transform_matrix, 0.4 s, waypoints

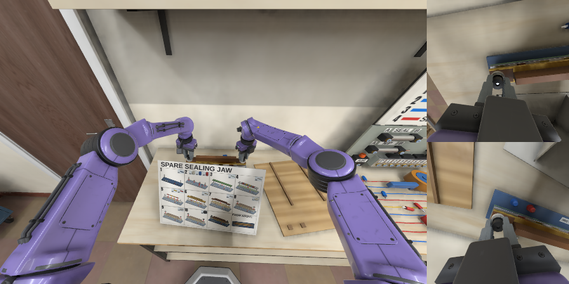R 647 -137 105, 0 0 -100, -52 85 0, 24. L 643 164 105, 0 0 -100, -30 -95 0, 24. Base. Camera 132 4 706, 72 3 -69, 5 -100 0
right matrix: -0.852 -0.524 -0.005 0.647 -0.524 0.852 -0.002 -0.137 0.005 0.001 -1.000 0.105; gripper: 0.024
left matrix: 0.953 -0.301 0.001 0.643 -0.301 -0.953 -0.002 0.164 0.002 0.002 -1.000 0.105; gripper: 0.024
base: 0.000 0.000 0.000

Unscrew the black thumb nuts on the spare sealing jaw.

right matrix: -0.052 -0.999 -0.006 0.648 -0.999 0.052 0.004 -0.136 -0.004 0.006 -1.000 0.105; gripper: 0.014
left matrix: 0.791 0.612 0.002 0.644 0.612 -0.791 -0.001 0.164 0.001 0.002 -1.000 0.106; gripper: 0.014
